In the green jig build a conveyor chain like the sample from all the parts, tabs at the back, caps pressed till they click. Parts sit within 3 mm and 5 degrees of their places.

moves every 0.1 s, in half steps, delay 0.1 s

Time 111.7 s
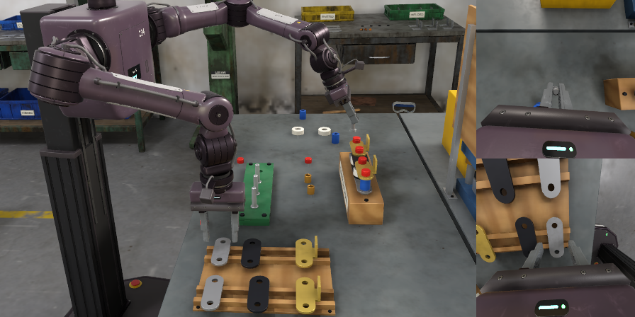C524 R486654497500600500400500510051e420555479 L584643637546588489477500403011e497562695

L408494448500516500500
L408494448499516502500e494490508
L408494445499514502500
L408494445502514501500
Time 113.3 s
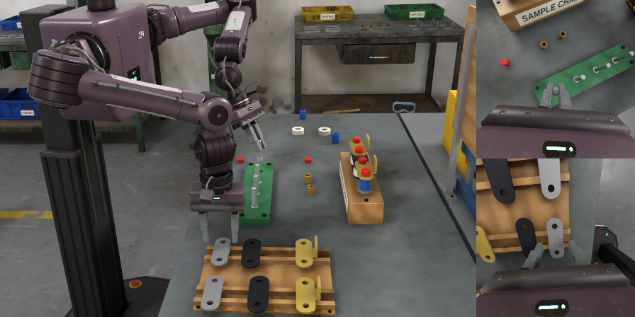C524 R486655497500600500400500510051e420556479 L512648594537589472441500420011e502562682

L498516503
hold
L499498502
hold
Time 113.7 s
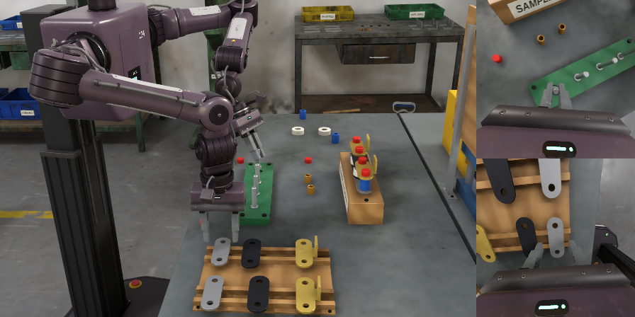C524 R486654497500600500400500510051e420556479 L511651594537588472441500420011e503564682

hold
hold
L500498503
L500498503
L500498503
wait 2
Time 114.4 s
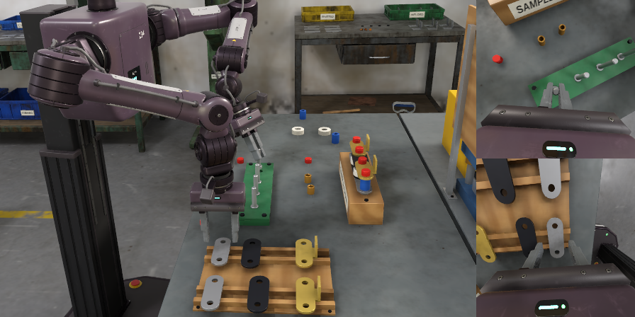C524 R486655497500600500400500510051e420556479 L512651595537588472441500420011e502564682

L499504502
L502510501
L500512500
L499510502
L498510503
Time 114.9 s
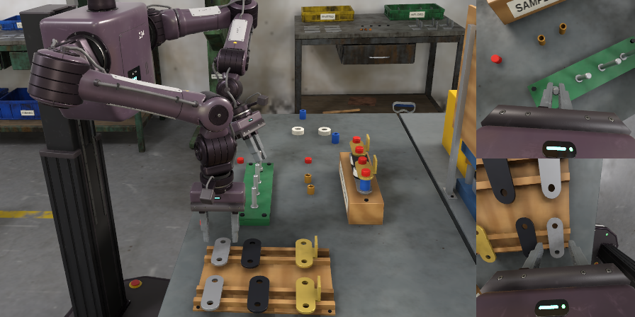C524 R486655497500600500400500510051e420556479 L512653594537588472441500420011e503565682

L498510503
hold
hold
hold
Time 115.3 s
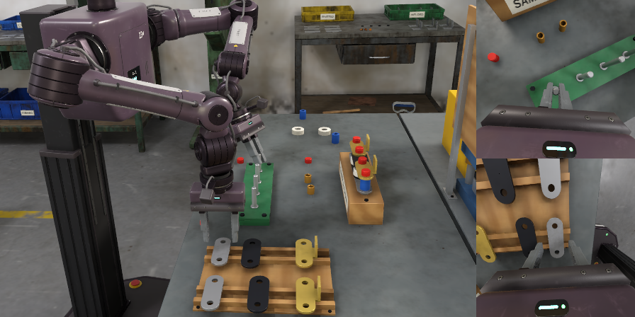C524 R486655497500600500400500510051e420556479 L512655594537588472441500420011e503566682

R498506503
R498514503e506512499
R499526502e508520499
R499534502e514520501
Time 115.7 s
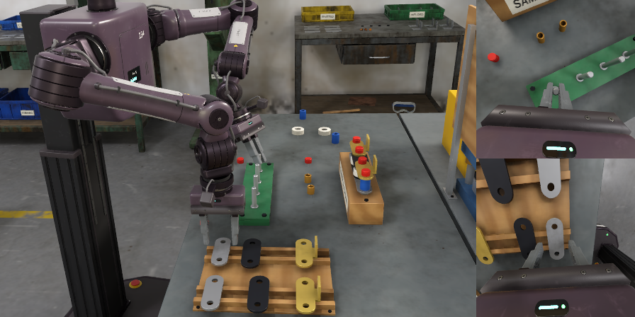C524 R486658497500600500400500510051e420558479 L512655594537588472441500420011e503566682

R498528503e512514501
R498518503
hold
R499500502
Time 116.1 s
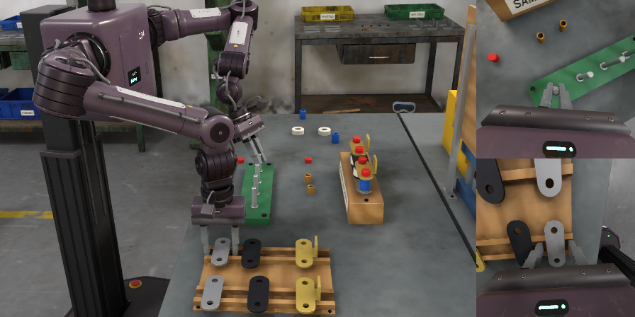C524 R486663497500600500400500510051e421560479 L512655594537588472441500420011e503566682

R499498502500500500460 L499500502500500500513
R499498502500500500460
R498498503499500502460
hold
hold
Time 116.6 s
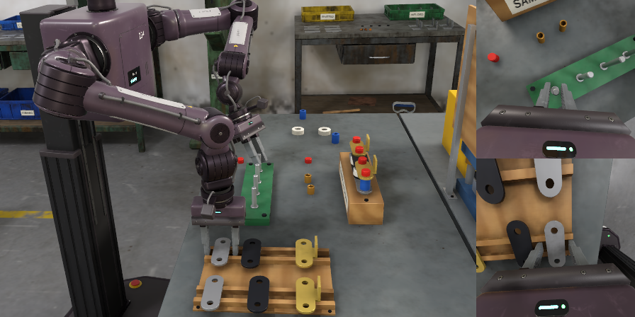C524 R486663497499600500400499510044e422560479 L512655594537589472441500420024e503566682

R499498502498500499463
R499496502 L498496503
R499484502 L499486502e501488498
R499466504 L499470502e501480498
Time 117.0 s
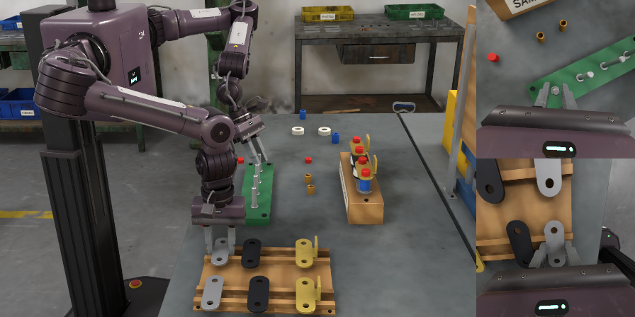C524 R485663497500600499400500510035e422559479 L512655594537589472441500420024e503565682

R503440515 L498446503e496470505
R505424532 L500428510500498500538e492462514
R515436565 L512430533500492500500
R522462594 L524448563500484503500
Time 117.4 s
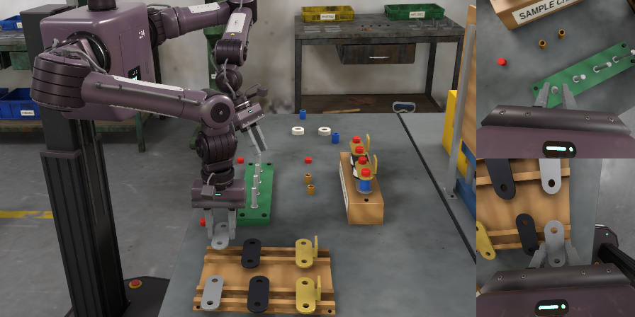C524 R487650502500600499400501510035e422555480 L513642596538588472442500419024e501558686

R527476608 L535476584502478504500
R528480609 L541498593502474504500
R527480608e573478543 L540508598502474504500
R525480607503500500500e573464553 L538508597502474504500
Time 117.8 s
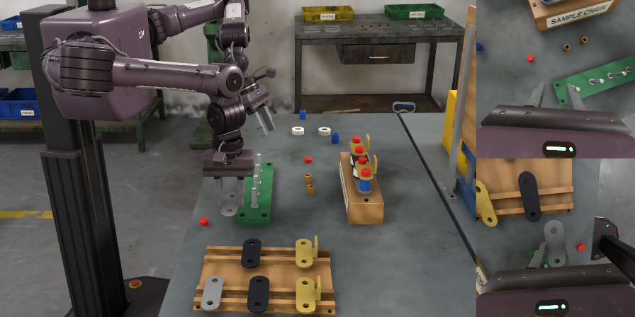C524 R493645525500600499400500510035e437551487 L521638614539590480456499410057e493558701

R525480607e571468559 L537508598502474504500
R525480607e570484560 L538508597503474502500
R525482607e567492563 L540508598503474502500
R527482605e566488575 L540508595502474504500
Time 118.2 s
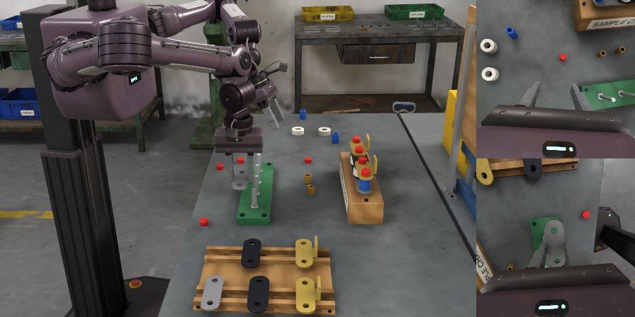C524 R499641548500600500400500510035e452546501 L530640635540591489475499403062e483561714

R527480605e558474584 L538508597501474506500
R527480605e551476587 L538506597502474504500
R525482604e547490586 L537506595502474504500
R524488598e543502585 L536506593502474504500
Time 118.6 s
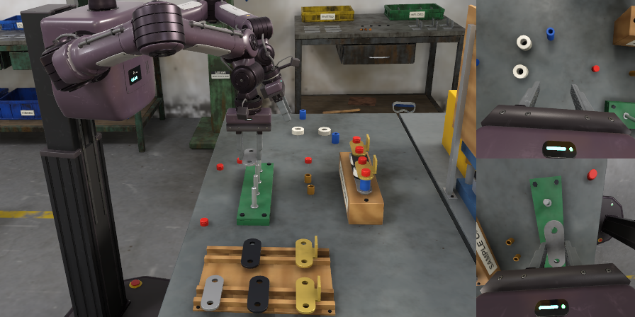C524 R506637572500600500400500510035e464542519 L539642657537593497495499400062e474563721

R519516576 L536512590500472503500
R512546550 L532522582500474503500
R504548524 L522542556500484503500
R499534504 L510558526
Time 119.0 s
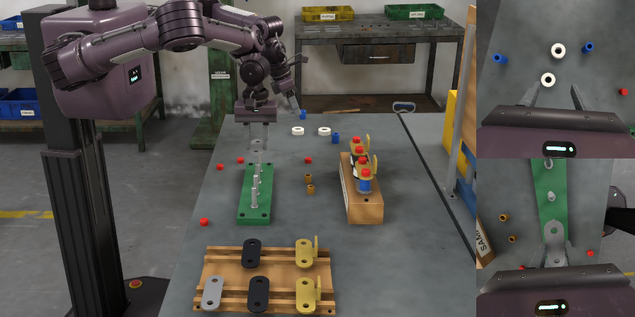C524 R510643587500600500400500510035e470547530 L547647676534594504514499401062e471565723

R497518498 L502550507
L497532500501500498500
L496514499
hold
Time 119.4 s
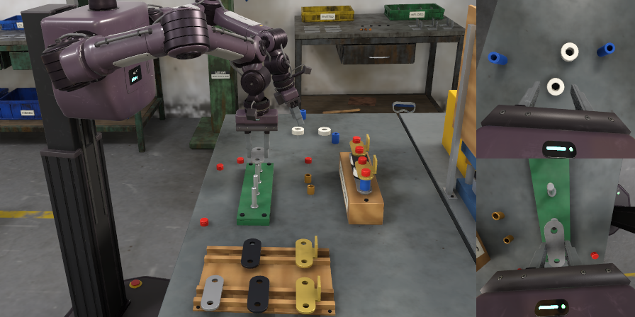C524 R510647587500600500400500510035e471549530 L548657678534594505515500401062e472567722

hold
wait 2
R497498498 L498496496
R497498495 L497496495
hold
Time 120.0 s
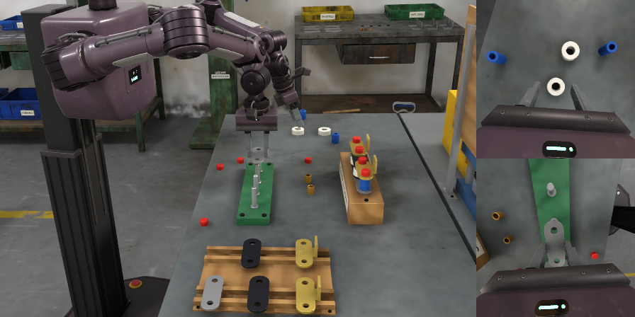C524 R510646587500600500400500510035e471549530 L548657678534594505515500401062e472567722

hold
hold
R497502500
R497508500
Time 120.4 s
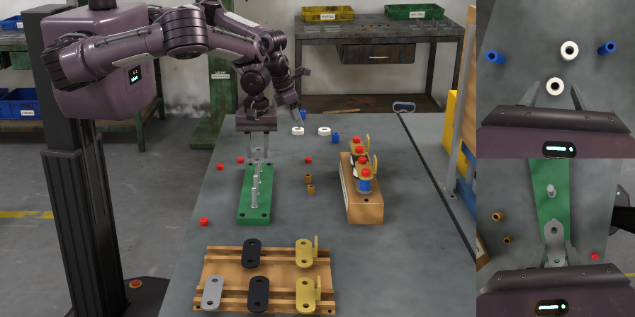C524 R510647587500600500400500510035e471549530 L548657678534594505515500401062e472567722

R498512499
R498510499
R497508498
R497508498
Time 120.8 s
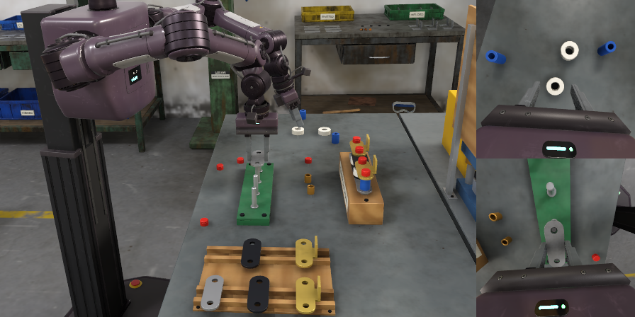C524 R510649587500600500400500510035e471550530 L548657678534594505515500401062e472567722

hold
R497500500
hold
hold
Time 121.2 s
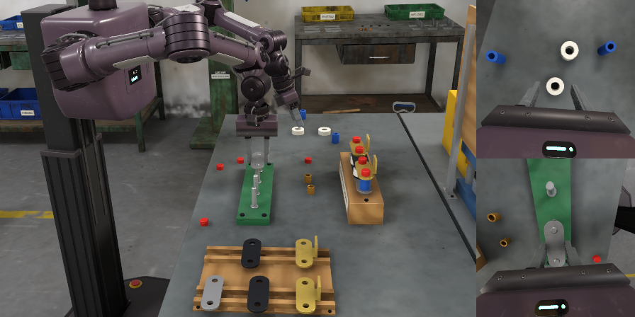C524 R510650587500600500400500510035e471551531 L548657678534594505515500401062e472567722

R497508498
R497518498
R497532500
R497540500
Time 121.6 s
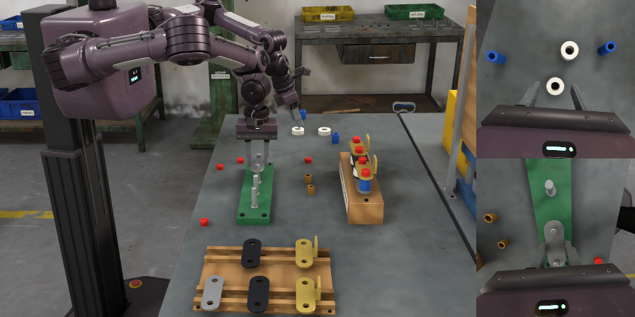C524 R510655587500600500400500510035e472553531 L548657678534594505515500401062e472567722

R497536500
R498524499e504510511
R497514500 Le505494494
R497506500500500500513
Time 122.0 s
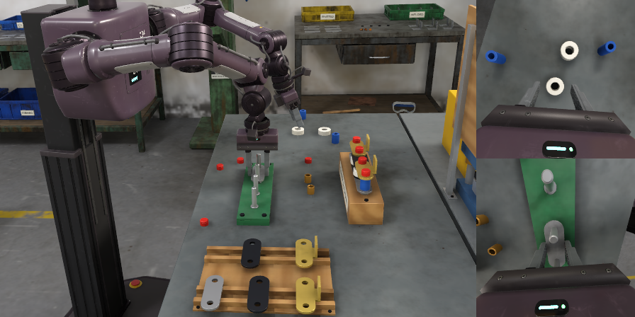C524 R510661587500600500400500510035e473556533 L548657678534594505515500401062e473567722

hold
hold
hold
hold
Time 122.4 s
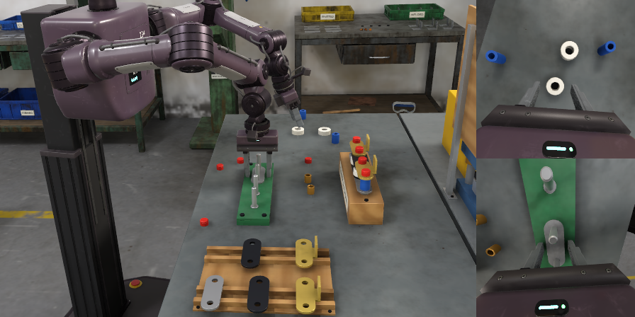C524 R510661587500600500400500510048e473557533 L548657678534594505515500401062e473566722

R498486496
R498468496
R497438498
R495416496500500500503
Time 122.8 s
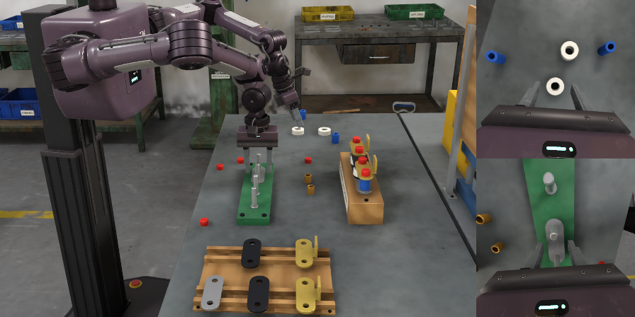C524 R510654587500600500400500510048e472553531 L548657678534594505515500401062e473566722

R494408482
R488416460
R482448430e467464446
R476484402e460480428
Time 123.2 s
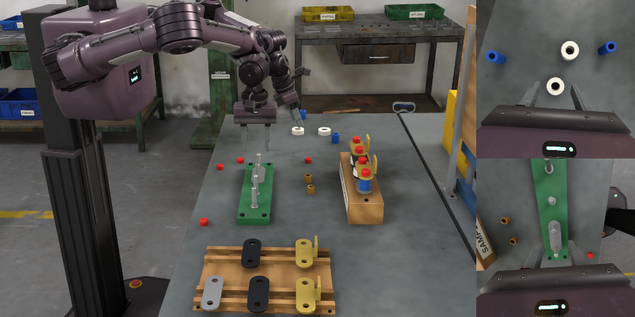C524 R508638579500600500400500510051e466543522 L548657678534594505515500401062e473566722

R474500391e455494421
R473504392e451500426
R475504393e448500431
R475502393e446502437
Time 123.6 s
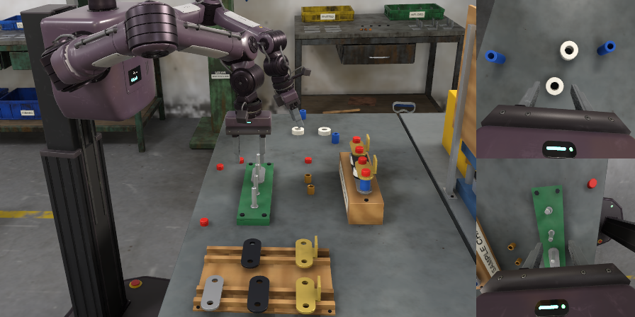C524 R503638555500600500400500510051e454542505 L548657677534594505515500401062e473566722

R475502393e443502443
R475502393
R475502393
R473504392
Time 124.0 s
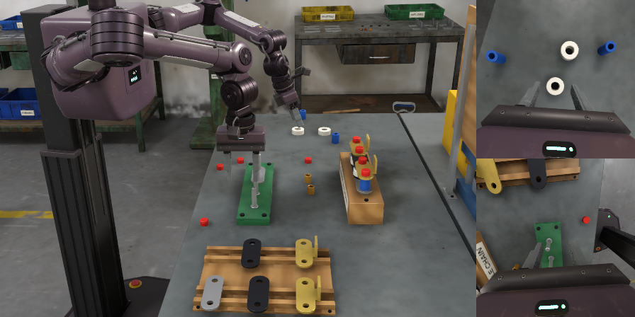C524 R498639532500600500400500510051e440543492 L548657678534594505515500401062e473566722

R473504392
R475502393e445508469
R475502393e444504474
R475502393
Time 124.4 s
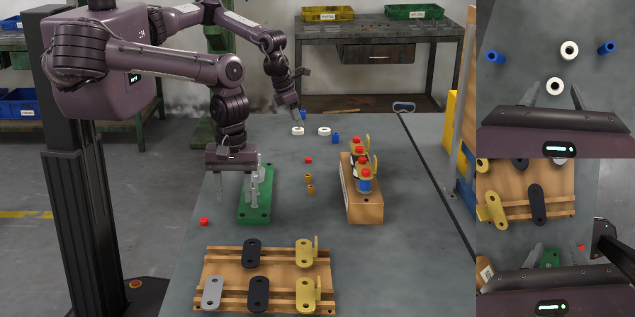C524 R492640508500600501400500510051e426546484 L548657678534594505515500401062e473566722

R473504395
R475504393
R475502393
R475502393
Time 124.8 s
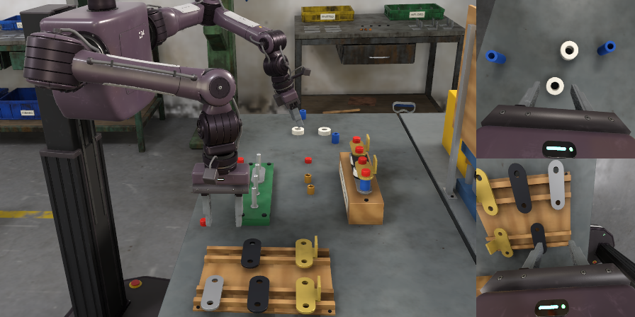C524 R487641484500600501400500510051e416550480 L548657677534594505515500401062e473566722

R475506396
R476514402
R482538430e498532493
R490560461498500499500e508542493
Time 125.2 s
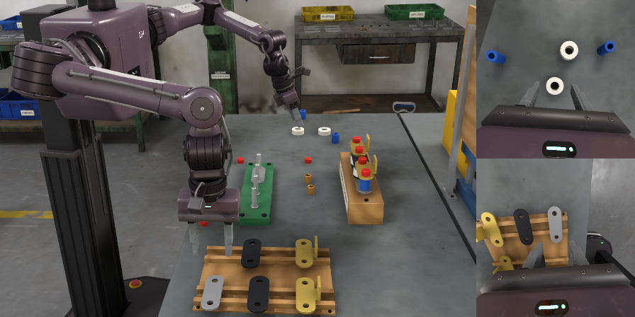C524 R482645464500600501400500510051e413554478 L548657677534594505515500401062e473566722

R494558485e508532496
R500536497
R499516502
hold
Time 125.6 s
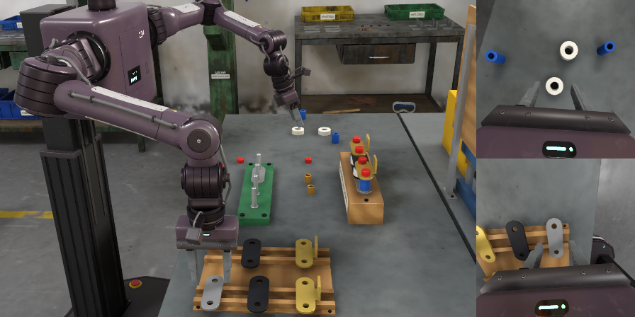C524 R482655462500600500400500510051e414559478 L548657677534594505515500401062e473566722

hold
hold
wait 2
R499498504
hold
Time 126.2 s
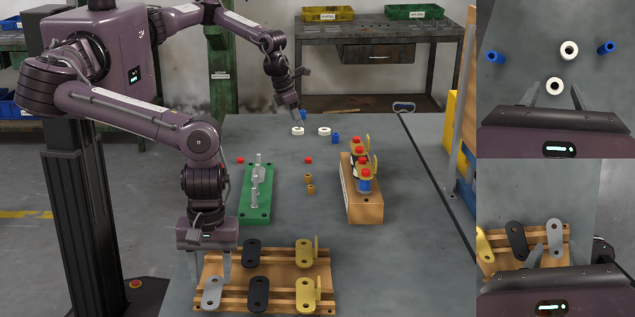C524 R482655462500600500400500510051e414559478 L548657677534594505515500401062e473566722

hold
hold
R499506502
R499514502
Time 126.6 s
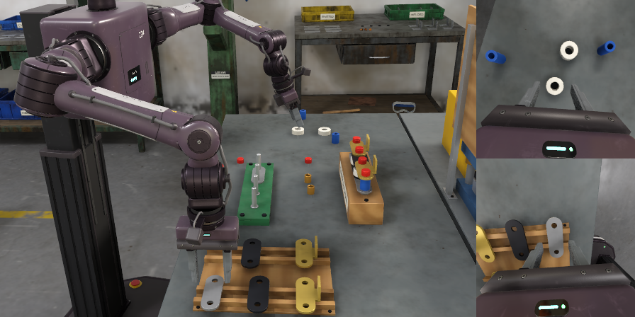C524 R482655462500600500400500510051e414559478 L548657677534594505515500401062e473566722

R497526500
R497534500e508524499
R497530500e510522500
R497520500
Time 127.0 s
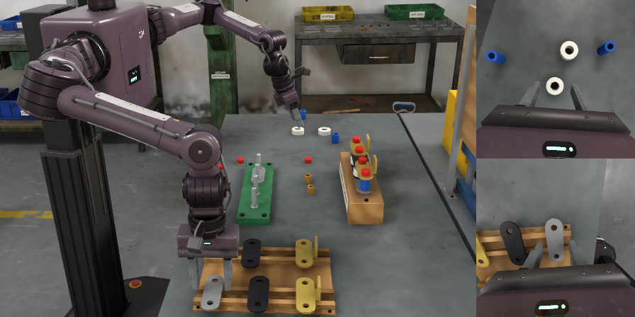C524 R482661462500600500400500510051e415563477 L548657677534594505515500401062e473566722

hold
R499500502
R499498502500502500460
R497500500500502500460
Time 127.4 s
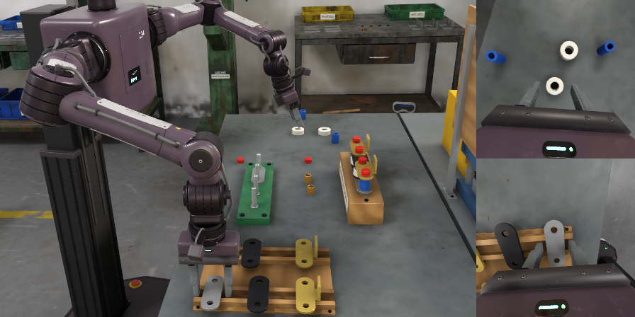C524 R482663462500600500400500510051e416563477 L548657677534594505515500401062e473566722

R497500500500500500460
R497498500500500500460
R499498502500500500464
hold
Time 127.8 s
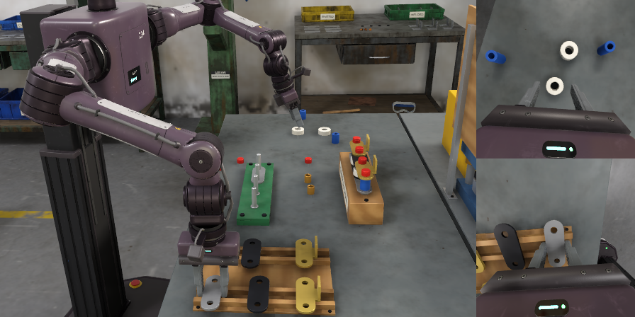C524 R482663462500600500401500510035e416563477 L548657677534594505515500401062e473566722

R499496502
R497486500
R499470502
R501446508
R503428522
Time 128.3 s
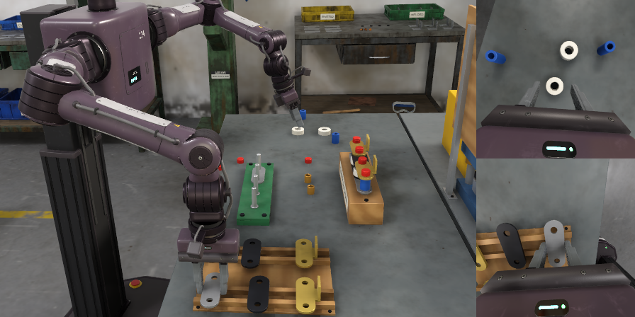C524 R482659462500600500401500510035e414562477 L548657677534594505515500401062e473566722

R512438553
R520458582
R524474595e523484506
R524480598e534484509
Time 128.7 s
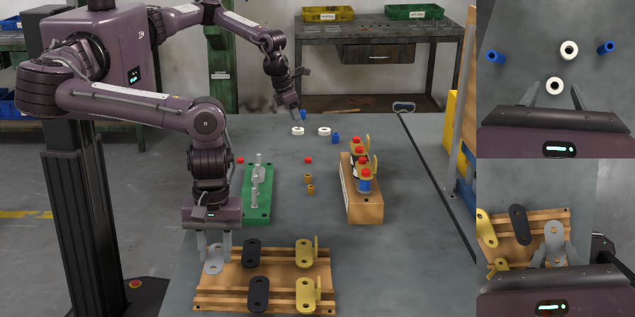C524 R486647475500600500401500510035e415558478 L548657677534594505515500401062e473566722

R524482598e540486511
R524482598e543484513
R523482600e549474518
R523482597e551470523
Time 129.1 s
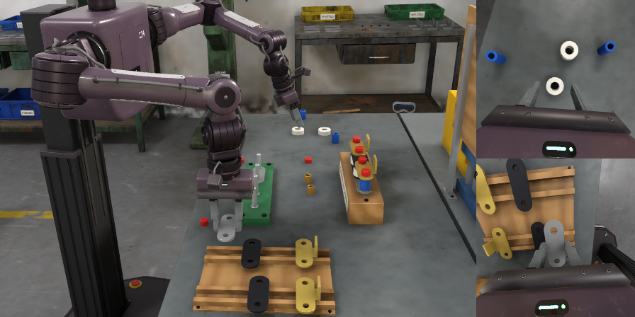C524 R492644497500600500401500510035e424554481 L548657677534594505515500401062e473566722

R524482598e557476527
R524482598e560468534
R524482598e561468538
R523480597e562480541
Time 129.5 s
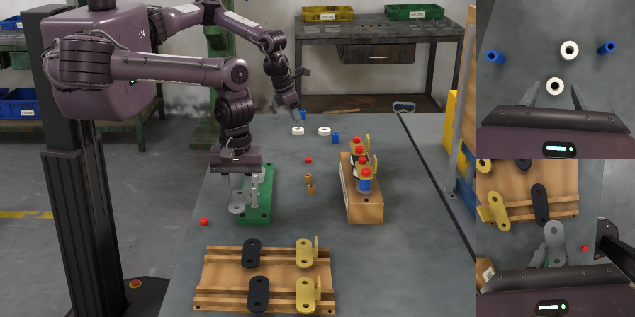C524 R497640519500600500401500510035e436548488 L548657677534594505515500401062e473566722

R523482597e562488544
R523482597e560478553
R523486597e558470562
R522494591
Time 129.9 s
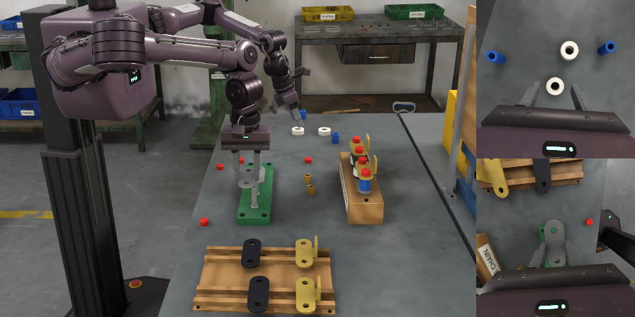C524 R503637541500600500401500510035e449543499 L548657678534594505515500401062e473566722

R516520566
R509548537
R502548514
R499532502
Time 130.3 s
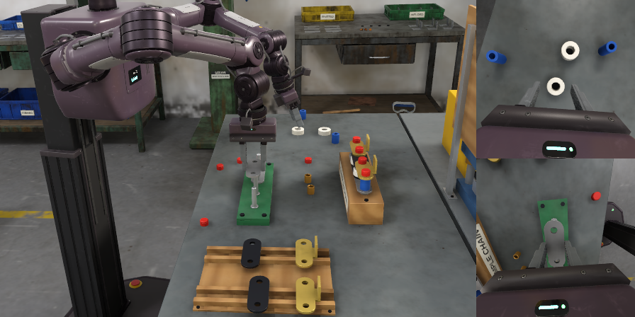C524 R507643554499600500401499510035e457547506 L548657678534594505515500401062e473566722

R497514498
hold
R497498500
hold
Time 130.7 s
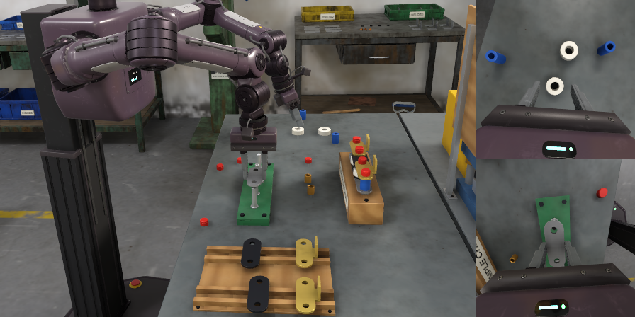C524 R507646554500600500401500510035e457548506 L548657678534594505515500401062e473566722

hold
hold
R495498496
R497498495
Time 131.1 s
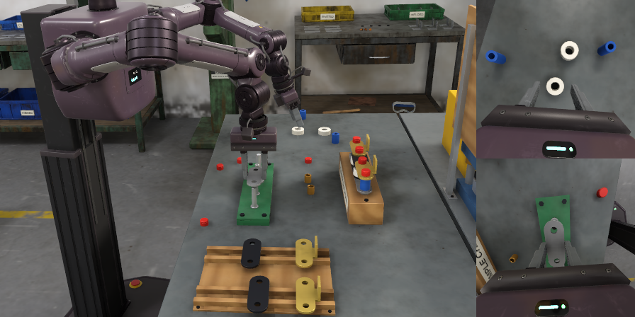C524 R506646554500600500401500510035e457548505 L548657678534594505515500401062e473566722

hold
R497498498
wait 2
R497506500
R497512500
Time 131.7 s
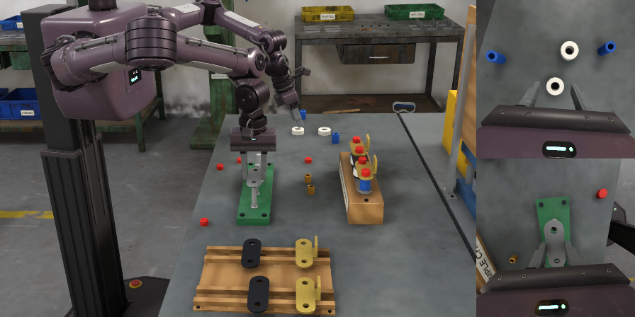C524 R506646553500600500401500510035e457548505 L548657678534594505515500401062e473566722

R497512500
R496510499
R497510498
R498508499
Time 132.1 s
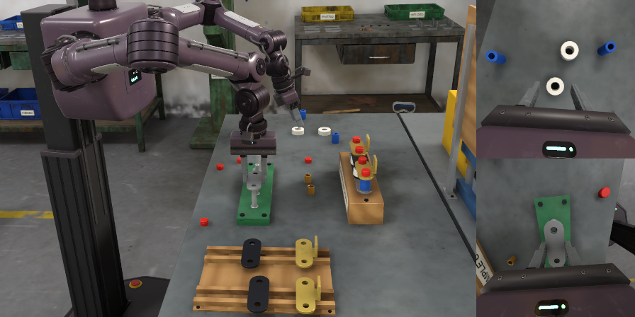C524 R506649553500600500401500510035e458550505 L548657678534594505515500401062e473566722

R498504499
hold
hold
R497506500
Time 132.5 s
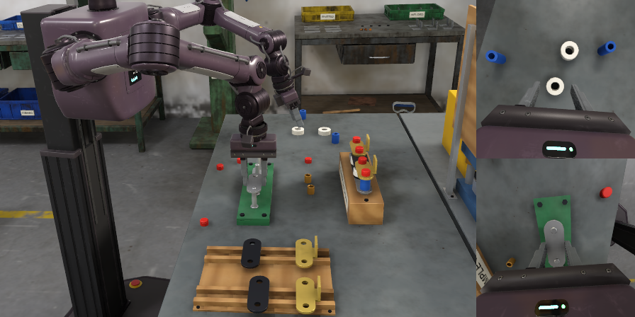C524 R506651553500600500401500510035e458550506 L548657678534594505515500401062e473566722

R497518500
R498532499e511514509
R497540498e513518510
R496534499e511518509
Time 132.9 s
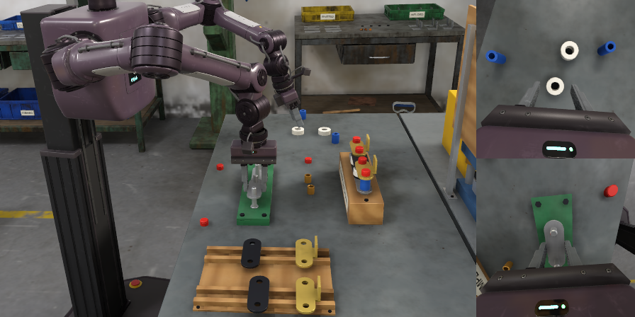C524 R506657553500600500401500510035e460553507 L548657678534594505515500401062e473566722

R496524499
R498514499
R498508499500500500513
hold
